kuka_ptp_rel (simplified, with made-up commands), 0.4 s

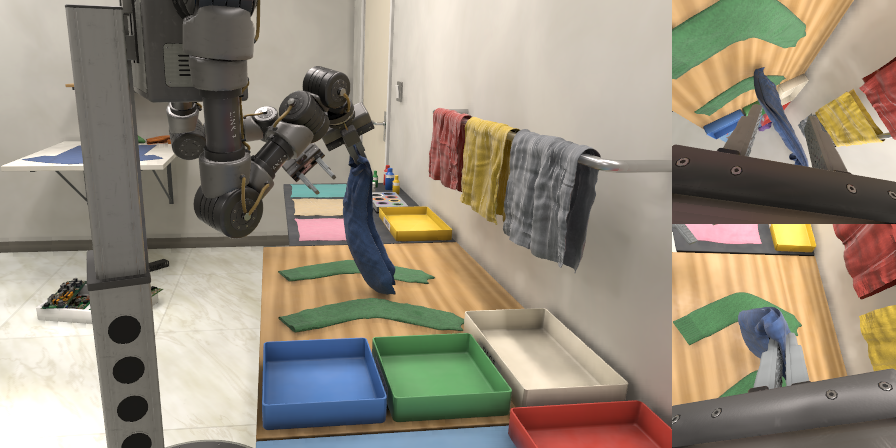R joints -2 -8 -23 139 2 -100 -60, 415 -63 330, 54 36 -76, 84 -29 46, 6. L joints 2 30 -3 106 -72 -7 157, 426 185 221, 30 -81 -50, 73 -14 67, 50. Torso joints 943. Base. Camera -136 -1211 537, 38 88 -28, 92 -39 1

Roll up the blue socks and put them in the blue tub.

R: PTP_REL {A1 3.52, A2 0.33, A3 -1.41, A4 2.04, A5 6.70, A6 -1.76, A7 8.48}
R: GRIP(3.4)
L: PTP_REL {A1 -0.03, A2 -0.04, A3 -0.03, A4 -0.10, A5 0.05, A6 -0.02, A7 -0.14}
